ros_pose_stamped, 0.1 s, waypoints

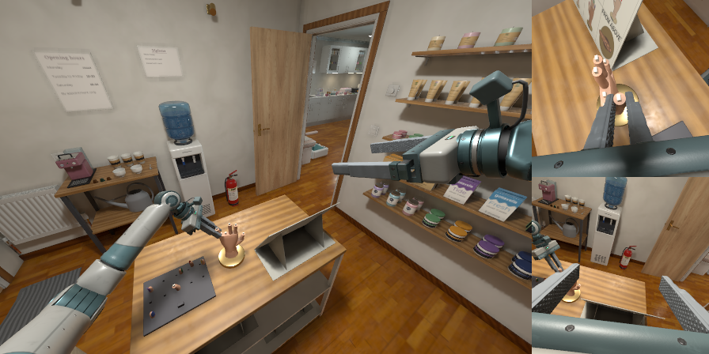R 525 -185 670, 76 50 -41, 59 -80 12, 128. L 674 248 225, 19 -54 -82, -97 -25 -5, 17. Base. Camera 146 5 840, 85 5 -52, 6 -100 0
right_pose: {position: {x: 0.5250, y: -0.1845, z: 0.6696}, orientation: {x: -0.787, y: -0.293, z: -0.529, w: 0.121}}
right_gripper: {position: 0.1280}
left_pose: {position: {x: 0.6742, y: 0.2484, z: 0.2250}, orientation: {x: 0.751, y: -0.589, z: 0.251, w: 0.161}}
left_gripper: {position: 0.0169}
base: {forward: 0.0000, left: 0.0000, turn_left: 0.000}

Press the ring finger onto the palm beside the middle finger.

right_pose: {position: {x: 0.5247, y: -0.1841, z: 0.6699}, orientation: {x: -0.787, y: -0.294, z: -0.529, w: 0.121}}
left_pose: {position: {x: 0.6749, y: 0.2490, z: 0.2243}, orientation: {x: 0.751, y: -0.589, z: 0.251, w: 0.161}}
left_gripper: {position: 0.0000}
